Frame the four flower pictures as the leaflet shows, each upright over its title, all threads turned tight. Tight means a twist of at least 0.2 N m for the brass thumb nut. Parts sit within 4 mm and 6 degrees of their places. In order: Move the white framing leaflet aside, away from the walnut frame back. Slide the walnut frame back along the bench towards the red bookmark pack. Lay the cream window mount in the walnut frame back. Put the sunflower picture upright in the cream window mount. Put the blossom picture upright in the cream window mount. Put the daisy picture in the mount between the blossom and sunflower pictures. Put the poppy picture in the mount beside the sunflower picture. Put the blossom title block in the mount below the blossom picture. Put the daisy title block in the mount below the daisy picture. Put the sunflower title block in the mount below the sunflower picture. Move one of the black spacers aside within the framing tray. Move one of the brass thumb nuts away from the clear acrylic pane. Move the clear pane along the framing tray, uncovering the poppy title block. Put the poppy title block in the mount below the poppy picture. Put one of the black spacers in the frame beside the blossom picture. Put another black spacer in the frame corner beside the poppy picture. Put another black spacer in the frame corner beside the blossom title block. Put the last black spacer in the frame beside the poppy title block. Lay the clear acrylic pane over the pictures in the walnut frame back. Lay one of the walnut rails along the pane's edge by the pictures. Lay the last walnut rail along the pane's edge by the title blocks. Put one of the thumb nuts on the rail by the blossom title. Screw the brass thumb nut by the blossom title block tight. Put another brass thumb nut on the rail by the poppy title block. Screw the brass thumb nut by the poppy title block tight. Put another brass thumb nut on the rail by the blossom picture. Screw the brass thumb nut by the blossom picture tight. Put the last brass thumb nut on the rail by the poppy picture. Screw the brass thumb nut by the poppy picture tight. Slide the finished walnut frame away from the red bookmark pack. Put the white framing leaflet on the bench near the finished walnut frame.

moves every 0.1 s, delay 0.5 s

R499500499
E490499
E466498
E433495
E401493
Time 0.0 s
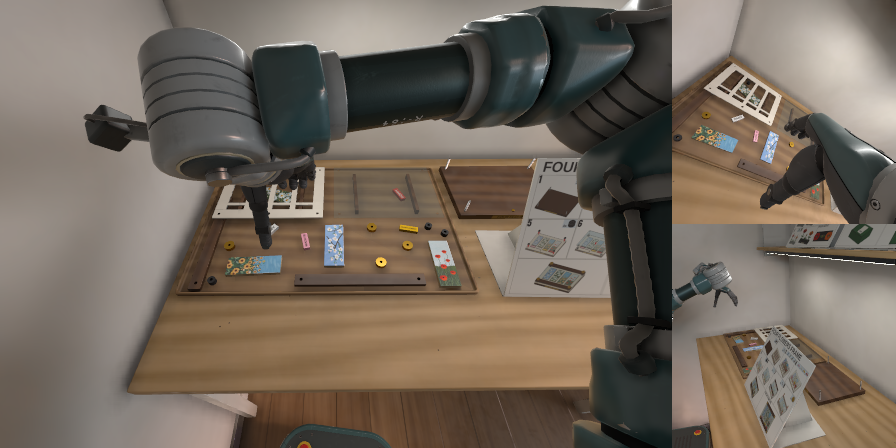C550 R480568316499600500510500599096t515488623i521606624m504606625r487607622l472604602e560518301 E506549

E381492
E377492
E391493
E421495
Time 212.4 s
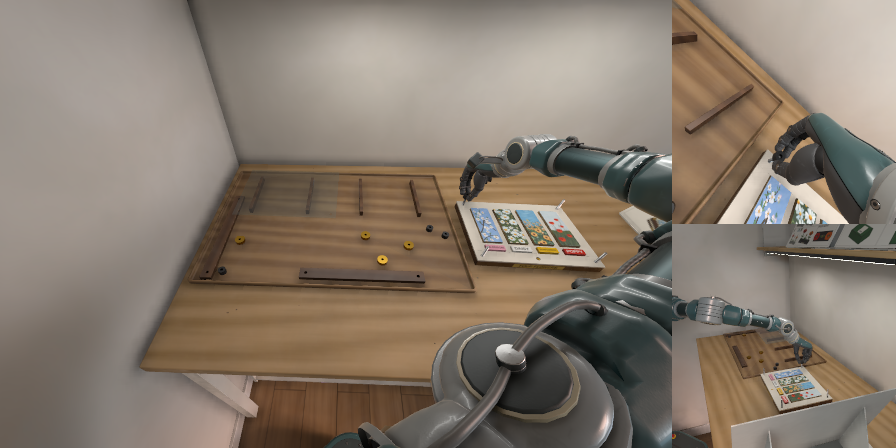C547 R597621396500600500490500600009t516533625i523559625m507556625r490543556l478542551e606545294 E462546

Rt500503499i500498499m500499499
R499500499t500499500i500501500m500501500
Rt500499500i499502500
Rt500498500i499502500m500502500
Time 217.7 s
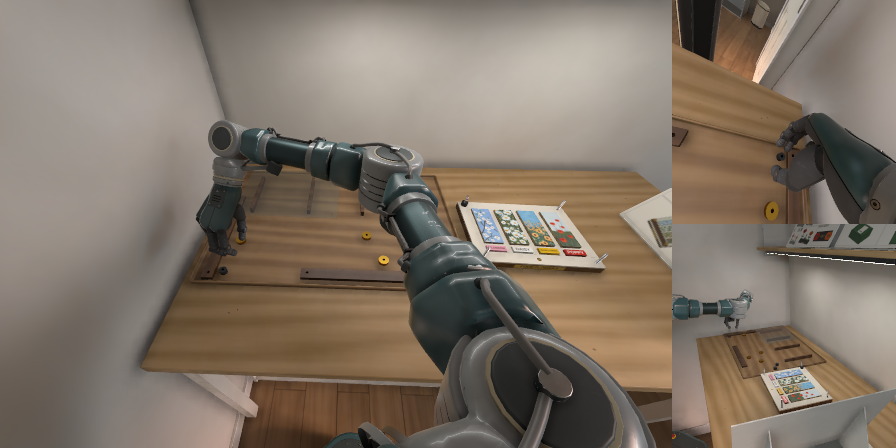C547 R445615345500600500464500407028t515525624i523568625m507569625r491540565l478539560e520566337 E462546

hold
hold
hold
hold
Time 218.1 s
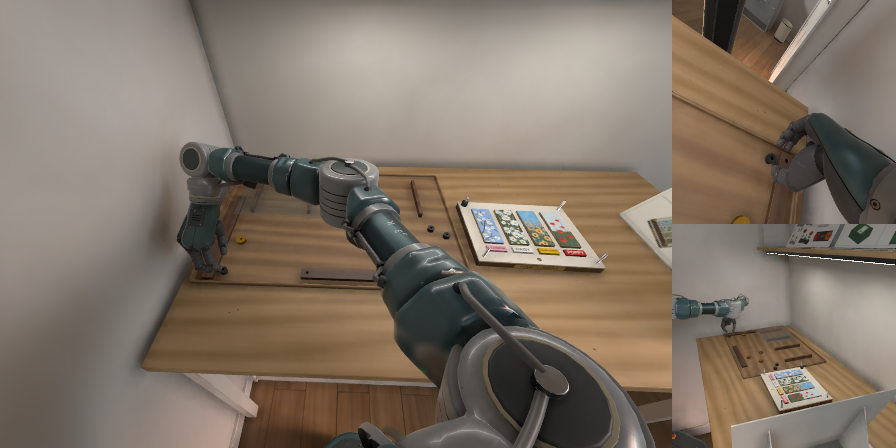C547 R434625341500600500484500401028t515525624i523568625m507569625r491540565l478539560e507570333 E462546

hold
R501499499
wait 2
R500500498
hold
R500503498500496500500t500502500i500499500m500499500
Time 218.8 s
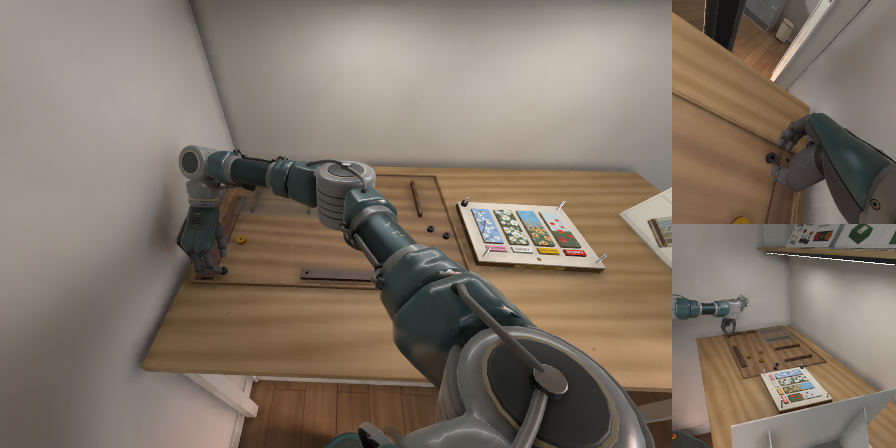C547 R433626340500600500484500401028t515525624i523568625m507569625r491540565l478539560e506570332 E462546

R500510498500490500500t501506499i500497499m500497499r499500499l501501498
R500514497500489500500t500501500i500499500m500499500r500500501l501500500
R500512498500494500500r500500501
R500508499t500497501l500500501
R501507499i500501500
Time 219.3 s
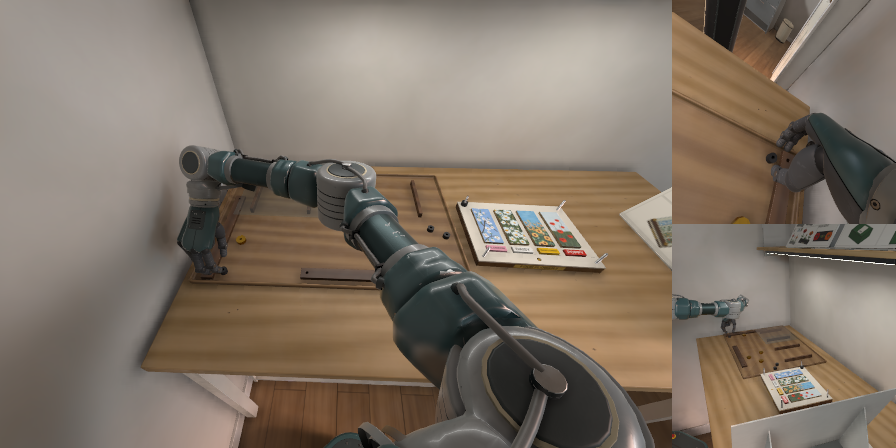C547 R433626341500600500485500401028t515525624i523568625m507569625r491540565l478539560e506571332 E462546

R500506498t500504500i500495500m500495500
R500504497t500505500
Rt500505500i500495500m500495500
Rt500504500i500495500m500495500
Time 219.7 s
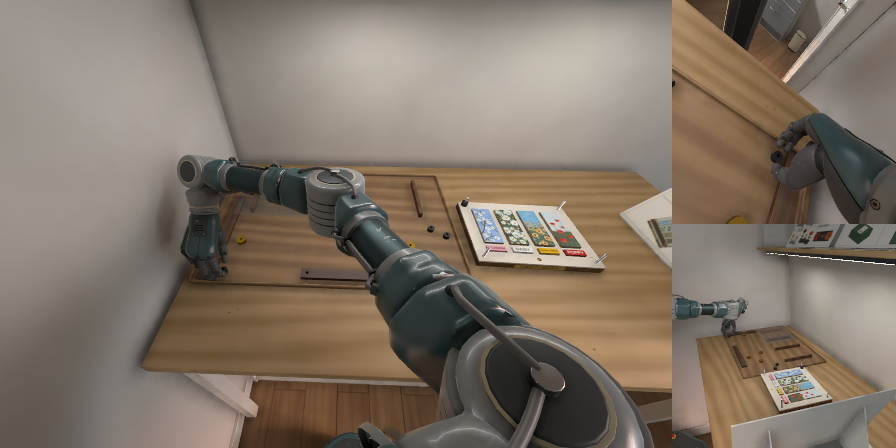C547 R433631340500600500496500400024t515528624i523567625m507567625r490540566l479539559e502572330 E462546

Rt500505500i500495500m500495500
Rt500506500i500495500m500495500
Rt500502500i500494500m500495500
R500496497t500504498i500498499m500499499
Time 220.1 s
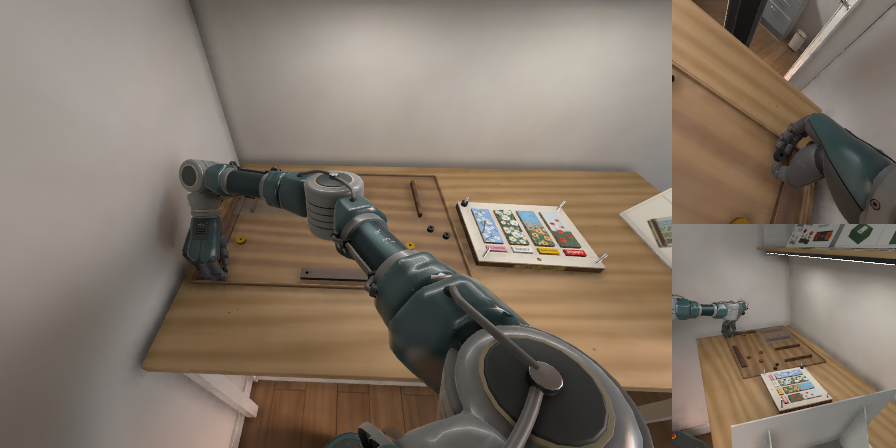C547 R433633340500600500496500400019t515529625i524563625m507563625r490540566l479539560e502574330 E462546

R500487497t501509497i499497498m499498498r500500499l500500499
R501476499t501514496i499496498m499497498r500500497l500500497e502487504
R504470501500501500500t501513496i499494498m500495498l501500497
R510467504500505500500t501510498m500496499r500500497
